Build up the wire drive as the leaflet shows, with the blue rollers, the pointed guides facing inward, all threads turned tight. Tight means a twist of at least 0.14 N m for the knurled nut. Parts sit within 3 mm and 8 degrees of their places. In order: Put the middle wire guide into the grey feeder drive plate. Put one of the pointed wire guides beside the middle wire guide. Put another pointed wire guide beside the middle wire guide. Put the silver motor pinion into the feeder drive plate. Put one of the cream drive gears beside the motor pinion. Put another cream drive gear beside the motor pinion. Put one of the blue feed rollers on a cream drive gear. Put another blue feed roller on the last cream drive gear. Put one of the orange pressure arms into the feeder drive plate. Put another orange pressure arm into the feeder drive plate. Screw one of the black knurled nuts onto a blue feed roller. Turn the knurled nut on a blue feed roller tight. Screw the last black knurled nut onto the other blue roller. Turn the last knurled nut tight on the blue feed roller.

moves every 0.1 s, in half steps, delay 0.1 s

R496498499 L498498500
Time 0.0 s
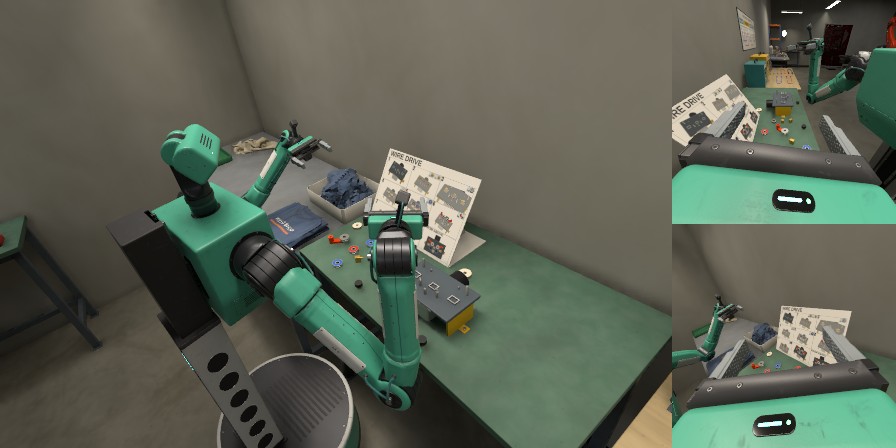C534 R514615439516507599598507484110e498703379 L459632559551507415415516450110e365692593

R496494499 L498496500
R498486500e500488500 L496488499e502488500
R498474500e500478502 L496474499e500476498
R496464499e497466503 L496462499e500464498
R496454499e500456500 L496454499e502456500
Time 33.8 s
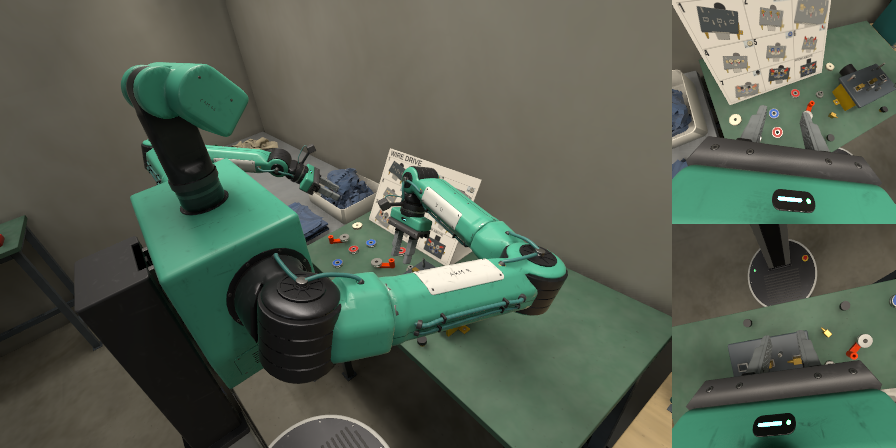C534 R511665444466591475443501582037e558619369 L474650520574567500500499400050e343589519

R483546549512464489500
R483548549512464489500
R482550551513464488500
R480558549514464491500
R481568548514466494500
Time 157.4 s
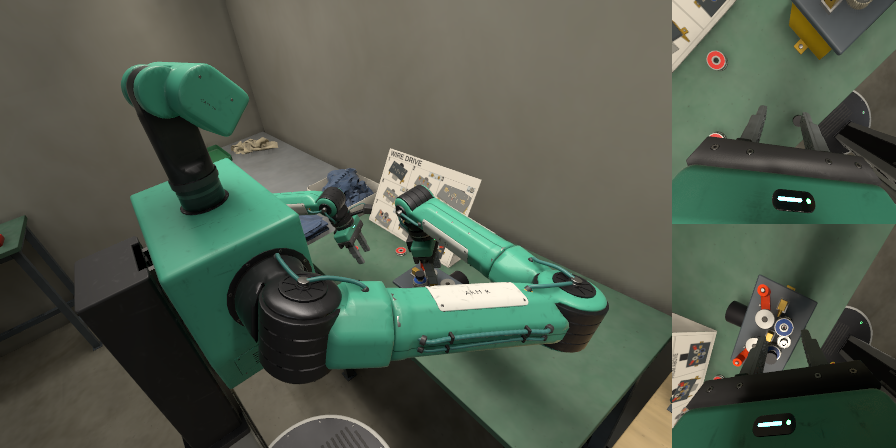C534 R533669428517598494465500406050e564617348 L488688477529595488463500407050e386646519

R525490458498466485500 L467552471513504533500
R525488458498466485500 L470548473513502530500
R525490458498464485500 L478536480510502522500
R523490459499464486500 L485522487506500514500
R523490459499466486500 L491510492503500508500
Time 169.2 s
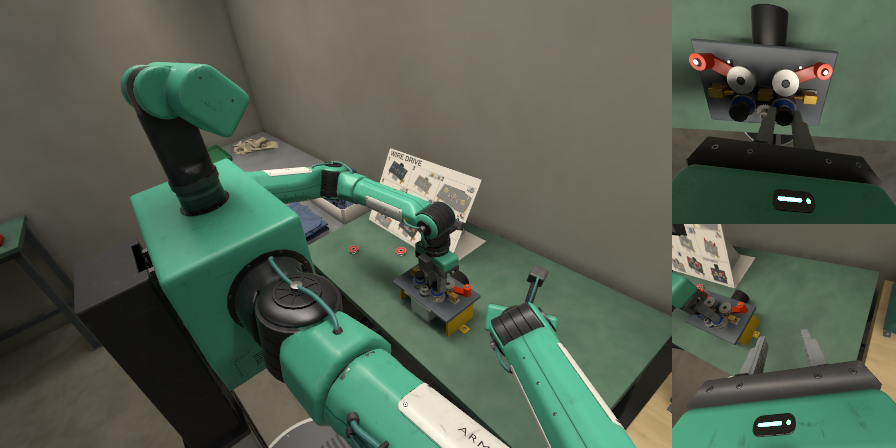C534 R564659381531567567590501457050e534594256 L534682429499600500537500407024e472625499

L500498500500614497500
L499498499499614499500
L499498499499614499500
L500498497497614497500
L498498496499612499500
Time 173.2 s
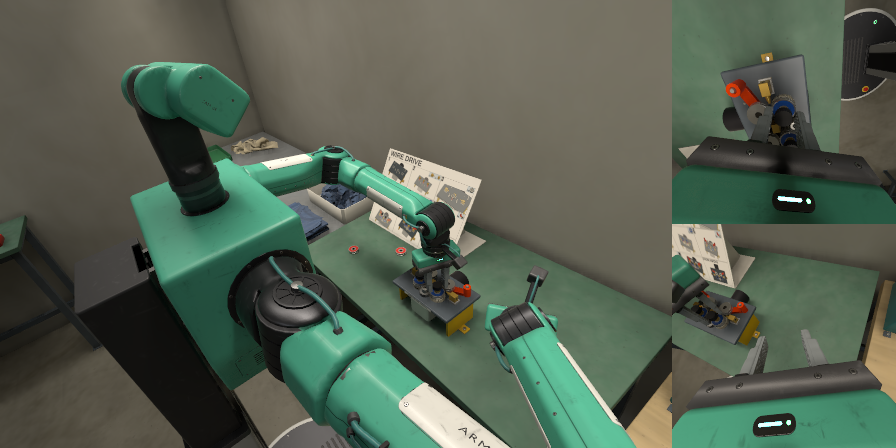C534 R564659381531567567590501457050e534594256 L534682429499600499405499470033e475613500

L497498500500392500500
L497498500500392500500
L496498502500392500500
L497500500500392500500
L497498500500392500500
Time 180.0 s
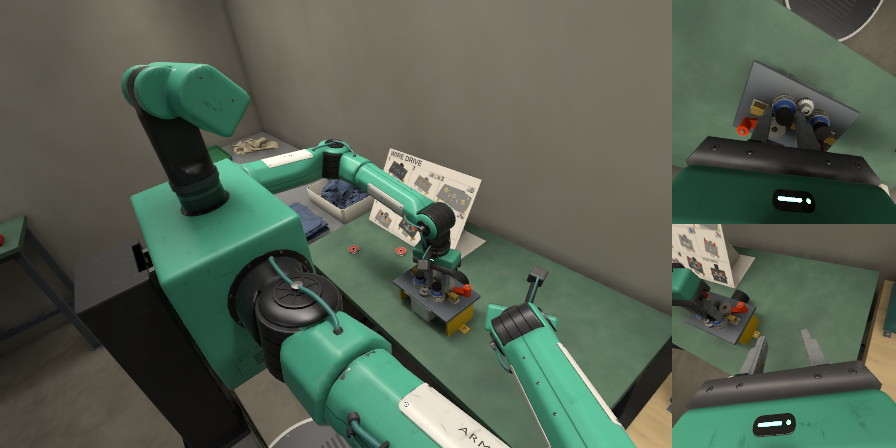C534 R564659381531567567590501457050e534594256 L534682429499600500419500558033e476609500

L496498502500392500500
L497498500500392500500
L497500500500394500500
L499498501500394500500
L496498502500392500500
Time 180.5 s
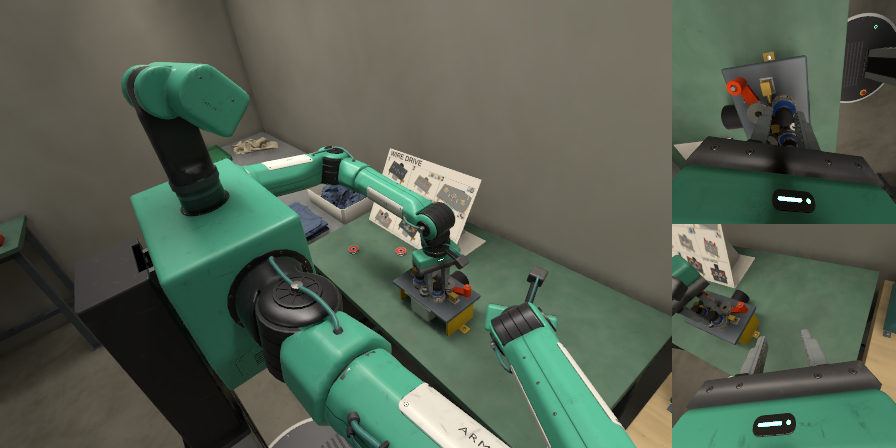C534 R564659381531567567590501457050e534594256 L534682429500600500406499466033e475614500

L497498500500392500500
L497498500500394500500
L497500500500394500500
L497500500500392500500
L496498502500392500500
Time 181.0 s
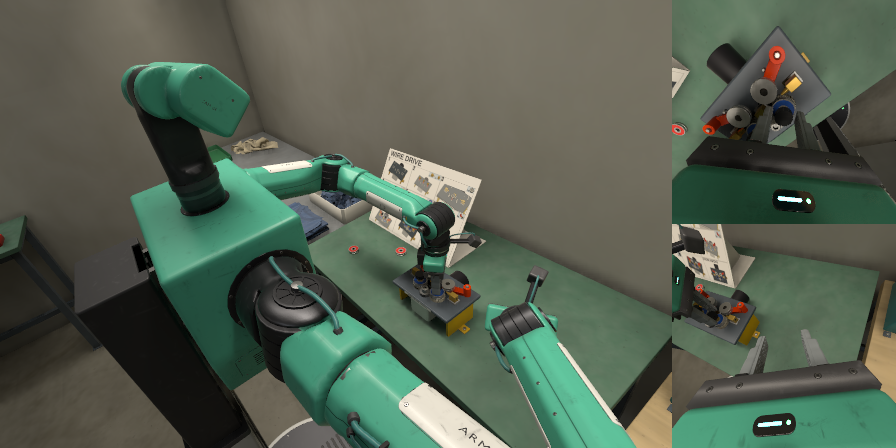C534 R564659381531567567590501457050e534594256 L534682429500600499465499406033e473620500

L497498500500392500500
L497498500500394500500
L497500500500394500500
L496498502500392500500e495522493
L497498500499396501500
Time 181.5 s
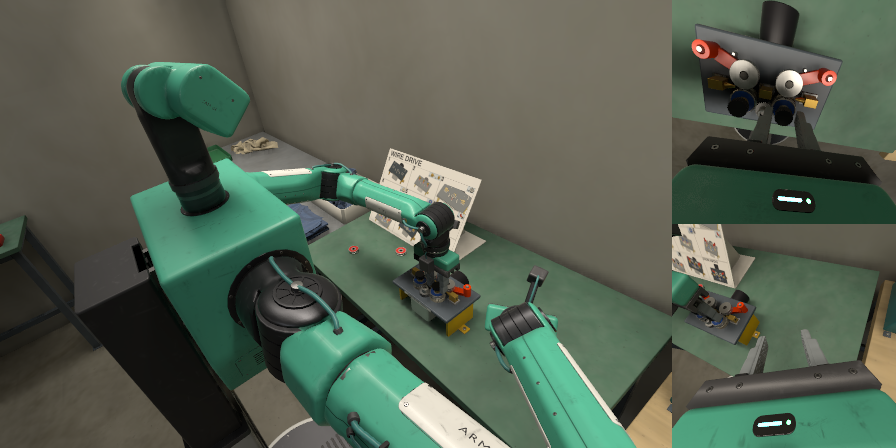C534 R564659381531567567590501457050e534594256 L534682429500600499558499418033e471627498

L499498501500418500500
L497500500500446500500
L497498500500472500500
hold
hold
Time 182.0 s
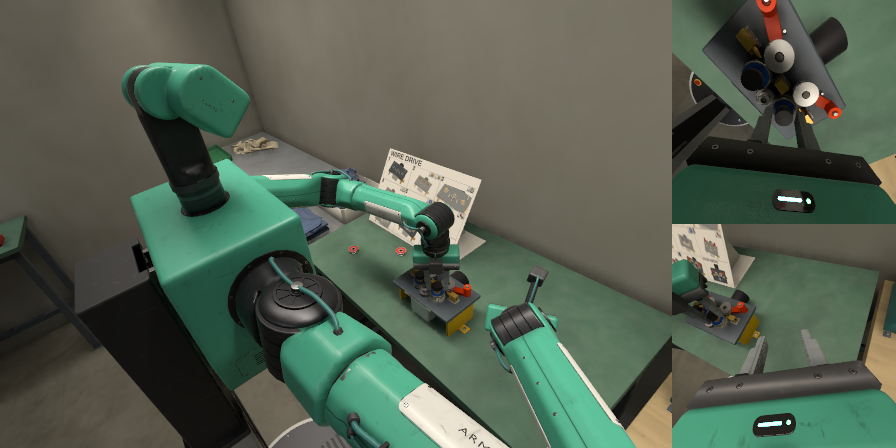C534 R564659381531567567590501457050e534594256 L534682429500600499598500478033e470631497

hold
L497498500500500500481
hold
hold
hold
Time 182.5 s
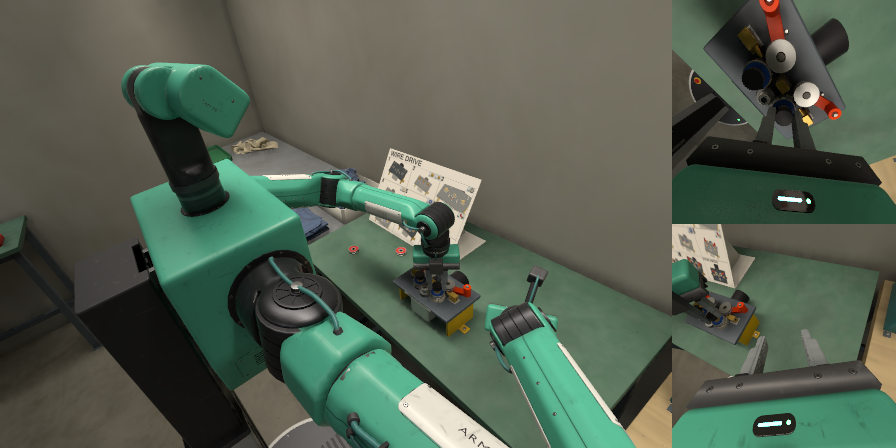C534 R564659381531567567590501457050e534594256 L534682429500600499598500479024e470631497

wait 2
L497498500500528500500
L497498500500560500500
L497498500500586500500
L497498500501598499500
L497498500500606497500
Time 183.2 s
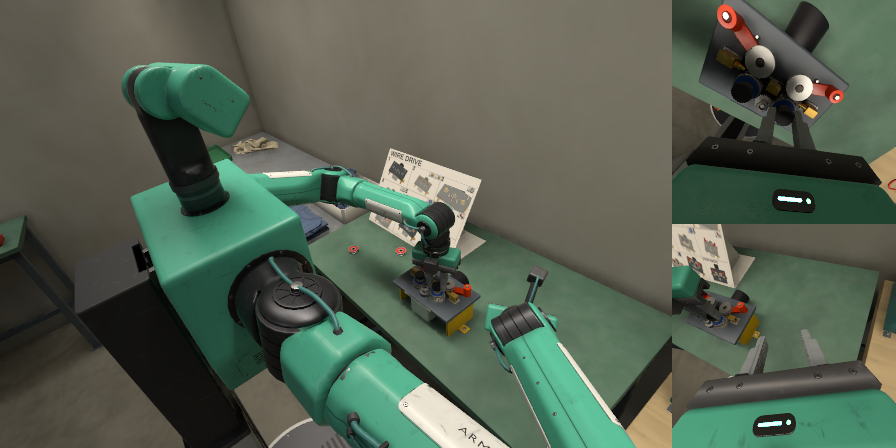C534 R564659381531567567590501457050e534594256 L534682429499600499578500437024e471628498

L497498500499608499500
L497498500501608499500
L497498500500606497500
L497498500499606499500
L497498500499608499500
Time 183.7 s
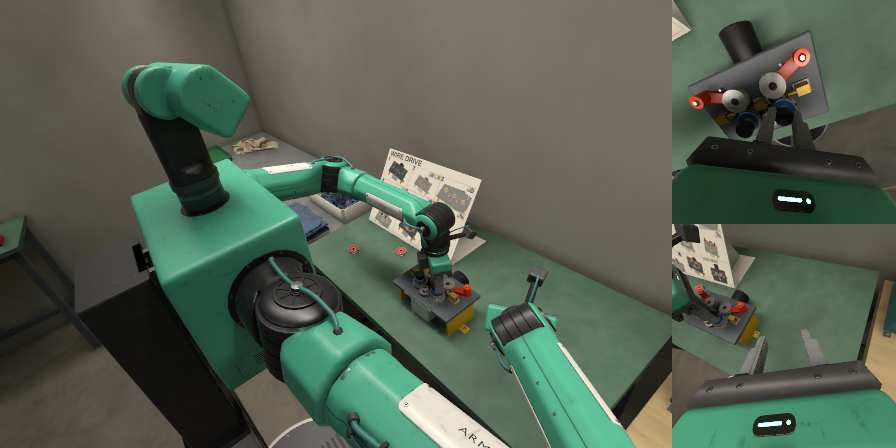C534 R564659381531567567590501457050e534594256 L534682429499600500493500400024e473621500

L497498500499608499500
L497498500499608499500
L497498500499608499500
L497498500499608499500
L497498500499606499500
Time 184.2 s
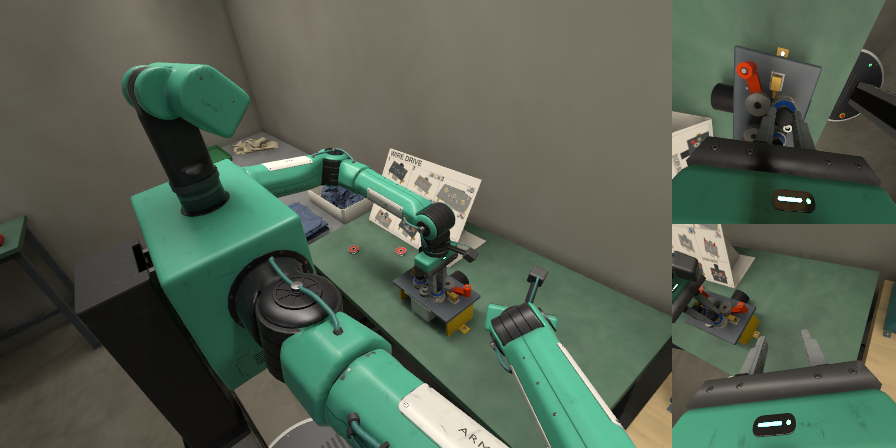C534 R564659381531567567590501457050e534594256 L534682429499600500414499450024e475615500

L497498500499606499500
L497498500499608499500
L497498500499608499500
L497498500499608499500
L497498500499608499500
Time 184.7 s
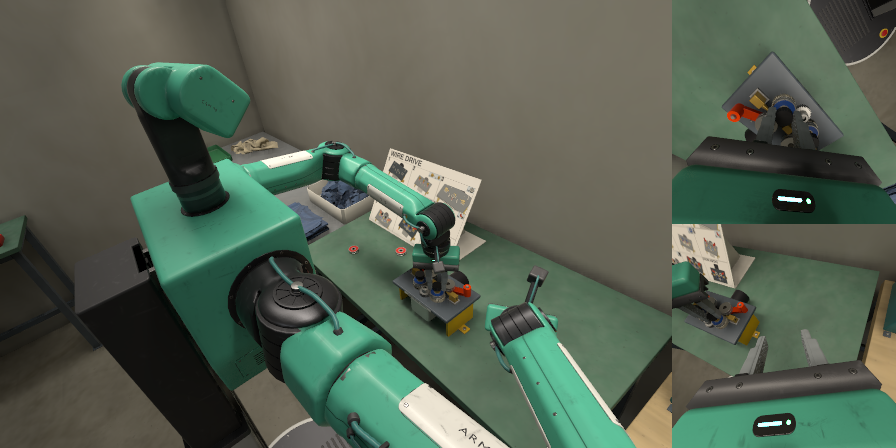C534 R564659381531567567590501457050e534594256 L534682429499600500409499542024e476610500

L497498500499608499500
L499498499499608499500
L499498499499608499500
L499498499499606499500
L499498499499606499500
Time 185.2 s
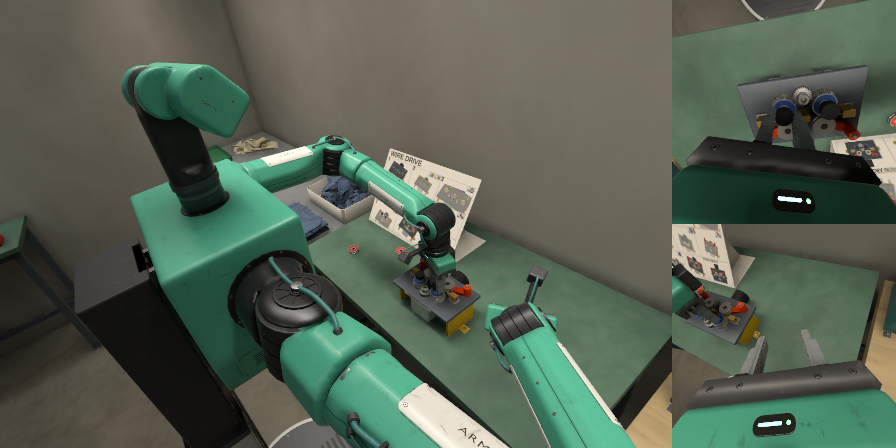C534 R564659381531567567590501457050e534594256 L534682429499600500484500599024e477606500

L499498499499604499500
L499498499499582499500
L499498499499556499500
L499498499499528499500
L499498499499510499510
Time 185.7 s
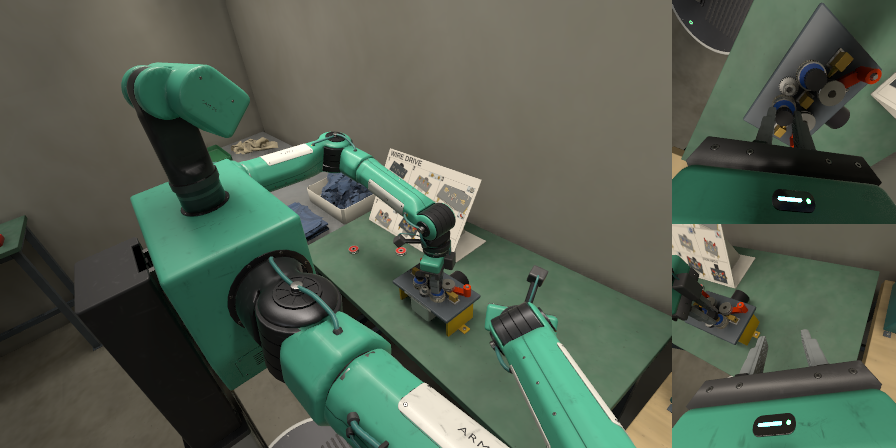C534 R564659381531567567590501457050e534594256 L534682429499600500553500585024e478603500

L499498499499502499509
hold
hold
L497498503499494499500
L497498503499470499500
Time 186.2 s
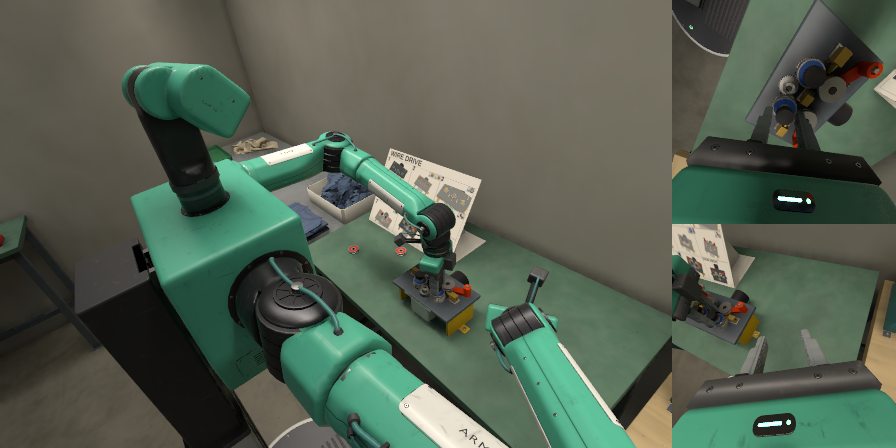C534 R564659381531567567590501457050e534594256 L534682429500600500555500584033e478603500

L496498502500444500500
L496498499499420501500
L497498500499404501500
L499498501500394500500
L497498500500394500500
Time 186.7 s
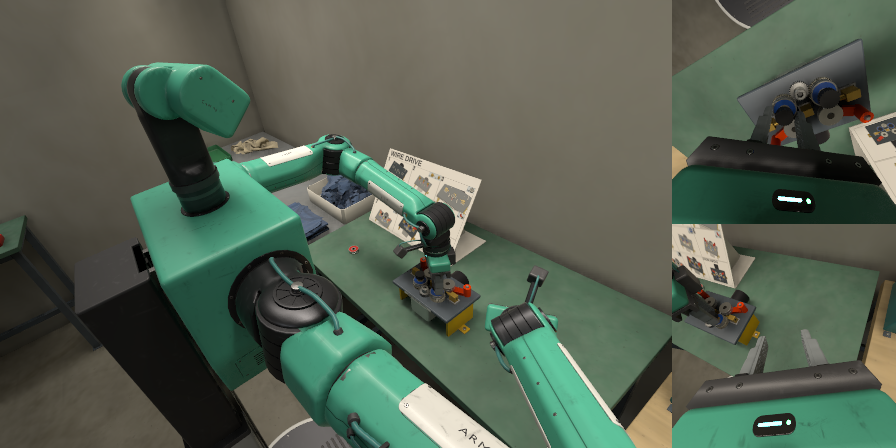C534 R564659381531567567590501457050e534594256 L534682429500600499494501600033e477605500

L497498500500394500500
L496498502499394501500
L496498502499394501500
L497500500500394500500
L497500500500394500500
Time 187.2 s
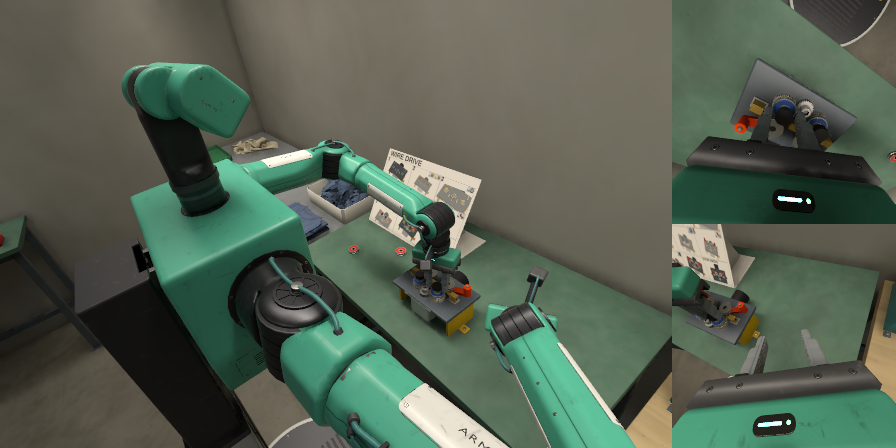C534 R564659381531567567590501457050e534594256 L534682429499600499415500552033e476609501

L497498500500394500500
L497498500500394500500
L496500502500392500500
L497498503500394500500
L499496501500394500500
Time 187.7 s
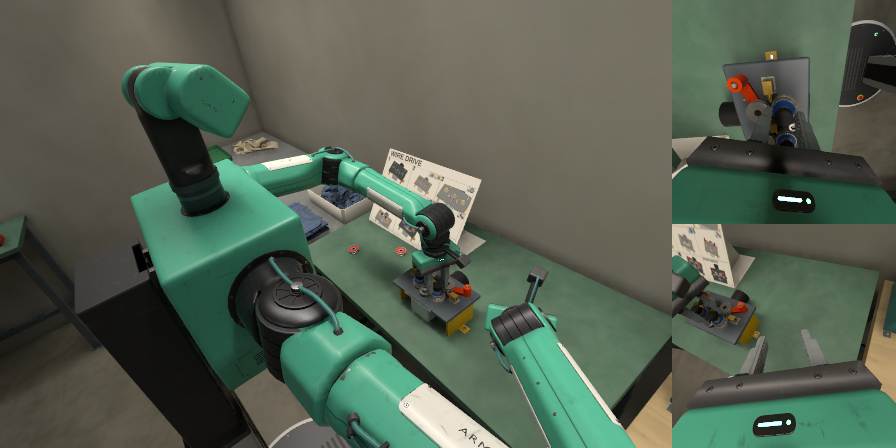C534 R564659381531567567590501457050e534594256 L534682429500600499405500469033e475614500

L497500500500394500500e498514496
L497500500500394500500
L497498500500394500500
L497498500499394501500
L497498500500394500500
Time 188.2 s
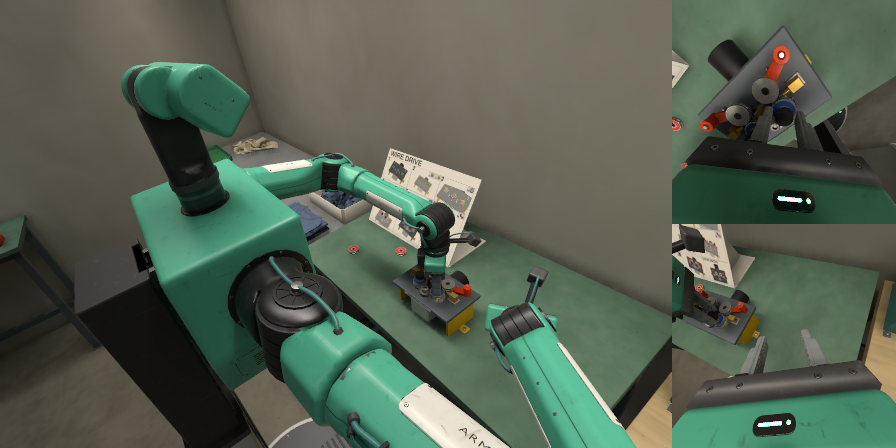C534 R564659381531567567590501457050e534594256 L534682429500600499480499402033e474618500

L496500502500394500500
L496498499500394500500
L497498500500394500500
L497498500500394500500
L497500500500398500500
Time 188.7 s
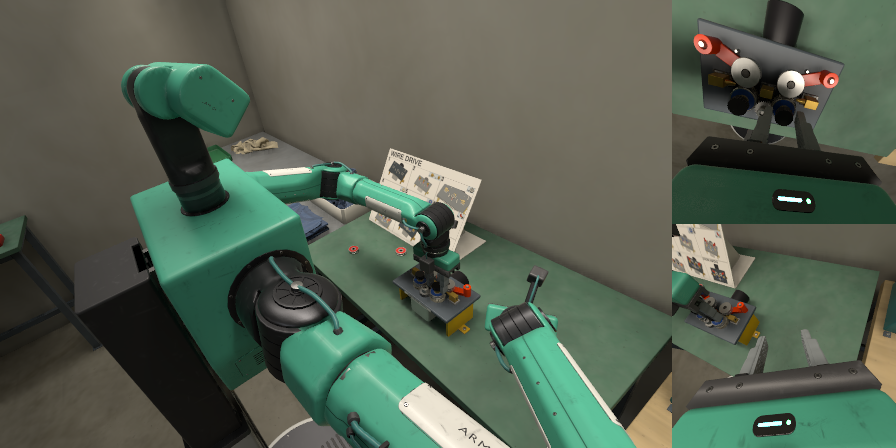C534 R564659381531567567590501457050e534594256 L534682429500600499562499421033e472625499

L497500500499420501500
L497498500500446500500
L496498502500472500500
hold
hold
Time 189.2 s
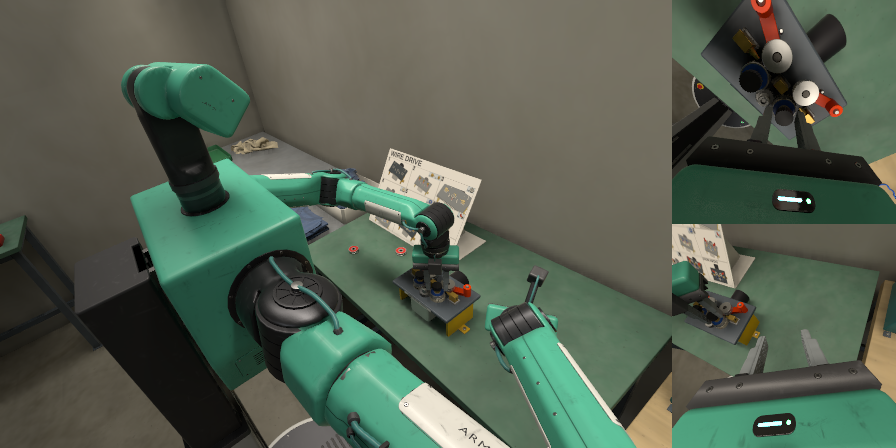C534 R564659381531567567590501457050e534594256 L534682429500600499596500472033e470630498

hold
L499498501500500500481
hold
hold
L497498500
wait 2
L497498500500528500500
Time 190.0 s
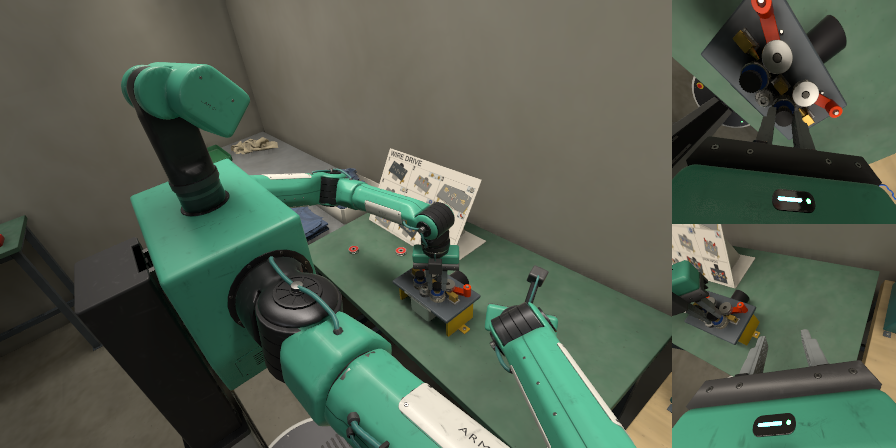C534 R564659381531567567590501457050e534594256 L534682429500600499596500473024e470630498

L497498500500558500500
L497498500501584499500
L497498500501598499500
L497498500500604500500
L497498500501606499500
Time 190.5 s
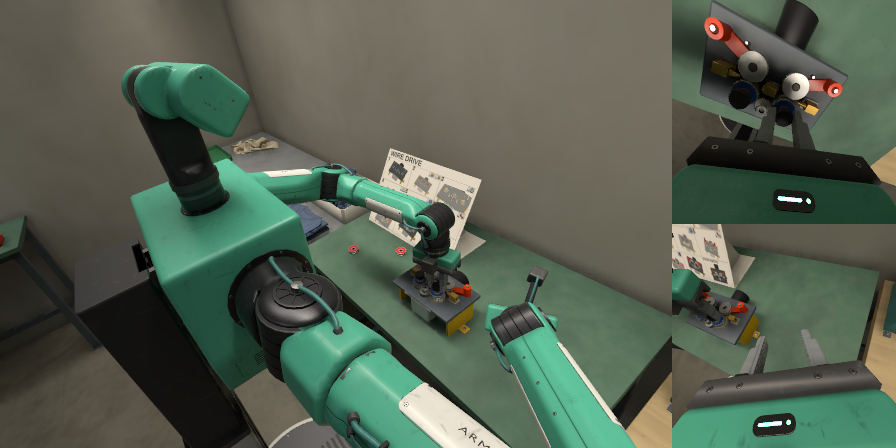C534 R564659381531567567590501457050e534594256 L534682429499600499568500427024e472626499

L497498500500606497500
L496498502499606499500
L496498502499606499500
L496498502500606497500
L496498502499606499500
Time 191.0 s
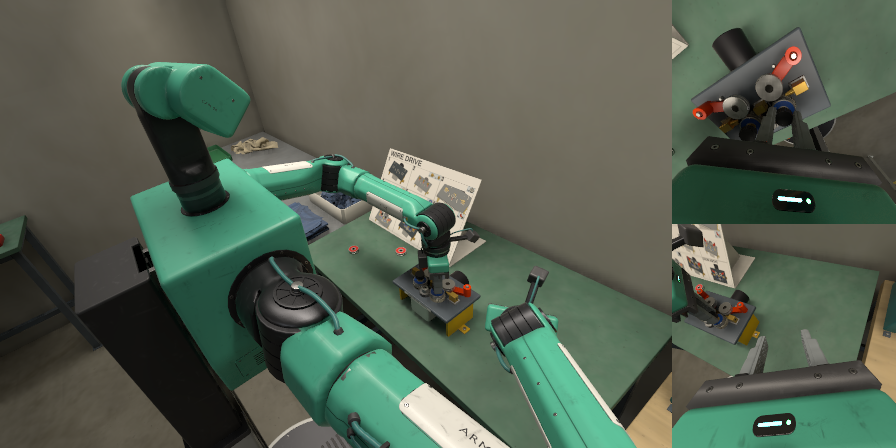C534 R564659381531567567590501457050e534594256 L534682429499600500480500402024e474619500

L496498502499606499500
L496498502499606499500
L496498502499606499500
L497498503499606499500
L497498503500606500500
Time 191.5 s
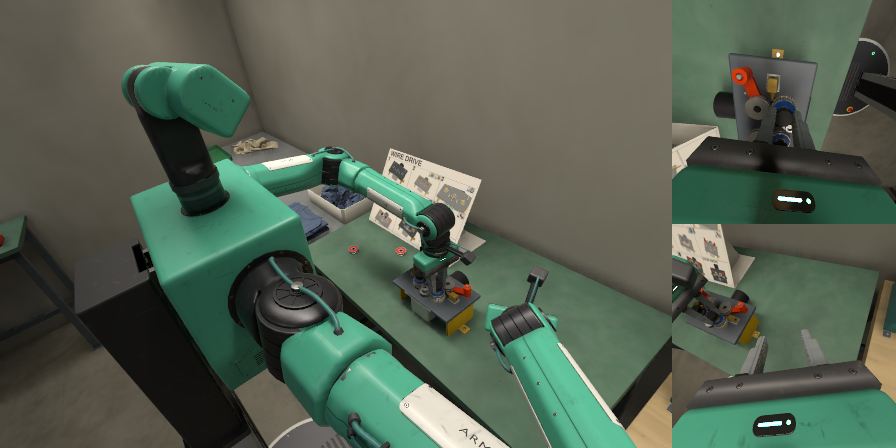C534 R564659381531567567590501457050e534594256 L534682429499600500412499452024e475613500

L497498503500606497500
L499496501500606497500
L499496501501606499500
L499496501500606497500
L499496501500606497500
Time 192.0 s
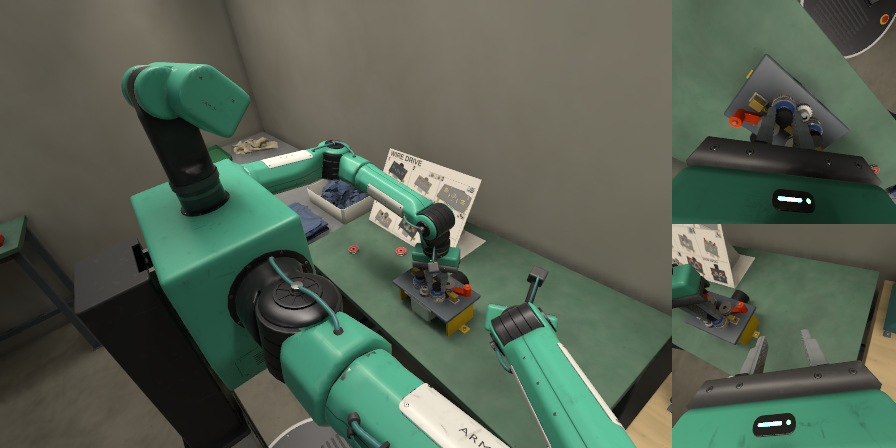C534 R564659381531567567590501457050e534594256 L534682429499600499415500553024e476609500

L499496501500608497500
L499496501500606497500
L499496501500606497500
L500496500500606497500
L500496500500602497500
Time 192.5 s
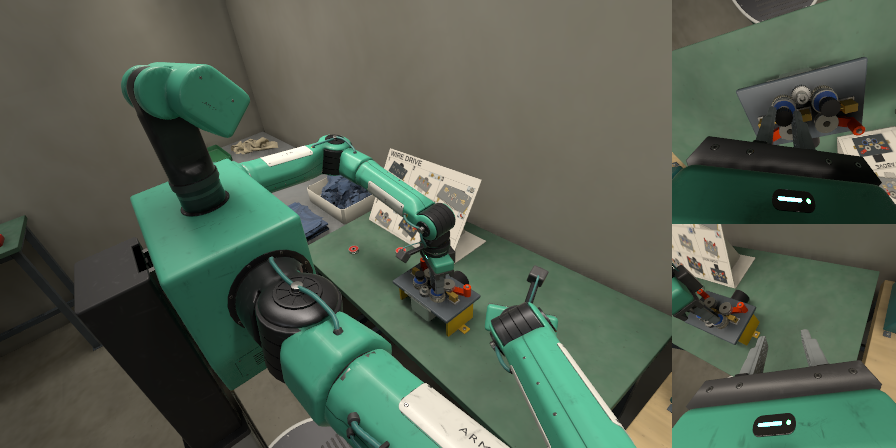C534 R564659381531567567590501457050e534594256 L534682429499600500485500599024e478605500

L500496500499582499500
L500496500499556499500
L500496500499528499500
L500496500499510499510
L500496500497500497509
